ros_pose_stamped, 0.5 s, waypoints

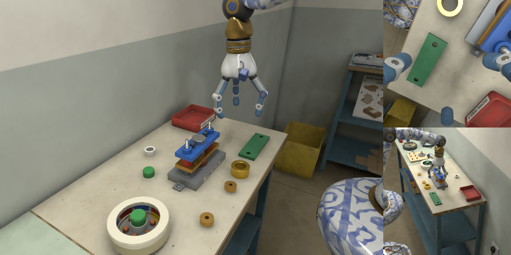R 477 -6 145, -9 -1 -100, 100 -2 -9, 92, tips 0 -54 147, 47 27 147, -47 27 147. Base. Camera 252 610 431, 46 -75 -47, -86 -52 0
pose: {position: {x: 0.4771, y: -0.0061, z: 0.1448}, orientation: {x: -0.713, y: -0.700, z: 0.034, w: 0.029}}
gripper: {position: 0.0924}
thumb: {thumb_x: 0.0000, thumb_y: -0.0541, thumb_z: 0.1466}
index: {index_x: 0.0466, index_y: 0.0274, index_z: 0.1468}
middle: {middle_x: -0.0472, middle_y: 0.0272, middle_z: 0.1466}
base: {forward: 0.0000, left: 0.0000, turn_left: 0.000}

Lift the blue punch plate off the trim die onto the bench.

pose: {position: {x: 0.5445, y: 0.1028, z: 0.1423}, orientation: {x: -0.714, y: -0.700, z: 0.025, w: 0.022}}
gripper: {position: 0.0926}
thumb: {thumb_x: 0.0000, thumb_y: -0.0544, thumb_z: 0.1465}
index: {index_x: 0.0465, index_y: 0.0274, index_z: 0.1469}
middle: {middle_x: -0.0471, middle_y: 0.0269, middle_z: 0.1466}
base: {forward: 0.0000, left: -0.0001, turn_left: 0.000}
